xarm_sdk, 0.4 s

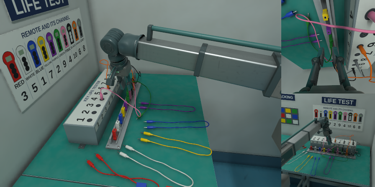R 304 760 132, 31 -5 -95, 17 99 0, 20. Base. Camera -385 571 538, 83 15 -53, 16 -99 -4
arm.set_servo_cartesian([303.5, 759.8, 132.0, -179.9, 18.4, 170.3])
arm.set_gripper_position(181)
base.move(0.0, 0.0, 0.0)

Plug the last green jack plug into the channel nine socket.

arm.set_servo_cartesian([315.6, 711.2, 129.7, -180.1, -24.3, 171.3])
base.move(-0.2, 0.0, 0.0)
